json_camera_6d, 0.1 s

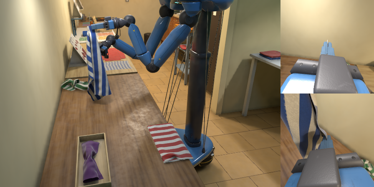R -329 -241 1572, -54 66 -53, -84 -41 34, 2. L -284 -402 1414, -97 20 -13, -20 -41 89, 3. Base. Camera 1540, -2 -91 -42
{"right": {"position": [-0.329, -0.241, 1.572], "rotation": [-0.001, -0.631, -0.775, -0.845, -0.415, 0.339], "gripper": 0.002}, "left": {"position": [-0.284, -0.402, 1.414], "rotation": [-0.124, -0.891, -0.438, -0.202, -0.409, 0.890], "gripper": 0.003}, "base": [0.000, 0.000, 0.000]}

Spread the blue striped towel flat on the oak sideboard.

{"right": {"position": [-0.332, -0.266, 1.591], "rotation": [0.094, -0.555, -0.826, -0.784, -0.553, 0.282], "gripper": 0.000}, "left": {"position": [-0.284, -0.400, 1.416], "rotation": [-0.127, -0.892, -0.435, -0.201, -0.406, 0.891], "gripper": 0.000}, "base": [0.000, 0.000, 0.000]}
